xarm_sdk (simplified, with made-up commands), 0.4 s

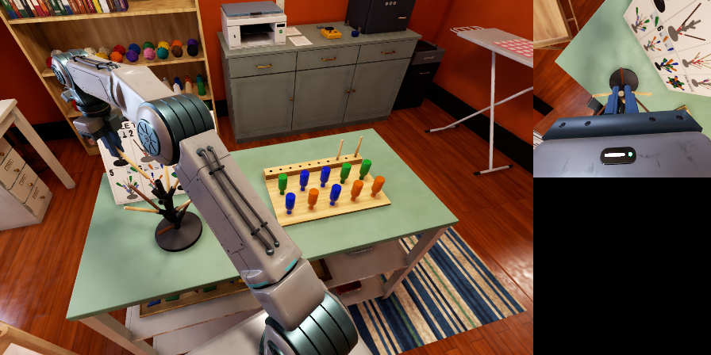R 671 215 326, -3 3 -100, 67 -74 -4, 9. Base. Head -28 46. Camera -21 113 788, 62 -33 -71, -47 -88 0
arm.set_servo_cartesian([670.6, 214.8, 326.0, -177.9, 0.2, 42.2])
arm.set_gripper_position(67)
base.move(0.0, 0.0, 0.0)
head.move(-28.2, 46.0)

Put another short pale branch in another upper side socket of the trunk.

arm.set_servo_cartesian([673.5, 228.9, 311.1, -177.9, -0.2, 42.2])
arm.set_gripper_position(2)
base.move(0.1, 0.0, 0.0)
